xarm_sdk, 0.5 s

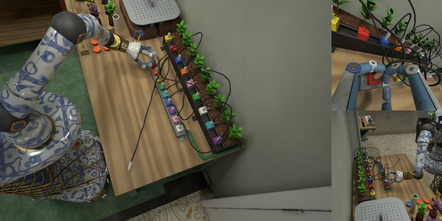R 639 205 91, 82 -44 -37, -44 -89 9, 1, tips 0 -12 133, 1 2 133, -9 5 132. Base. Camera 379 -404 929, 23 36 -90, 93 -35 9
arm.set_servo_cartesian([639.3, 204.6, 91.0, 165.9, -67.8, -12.9])
arm.set_gripper_position(5)
arm.move_thumb(0.0, -12.5, 132.8)
arm.move_index(0.8, 2.3, 132.8)
arm.move_middle(-9.0, 5.0, 132.0)
base.move(0.0, 0.0, 0.0)

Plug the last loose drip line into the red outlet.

arm.set_servo_cartesian([634.7, 206.5, 89.0, 165.7, -67.7, -12.7])
arm.set_gripper_position(94)
arm.move_thumb(0.0, 6.7, 117.7)
arm.move_index(-22.1, -12.8, 105.7)
arm.move_middle(13.2, -7.4, 108.9)
base.move(0.0, 0.1, 0.0)
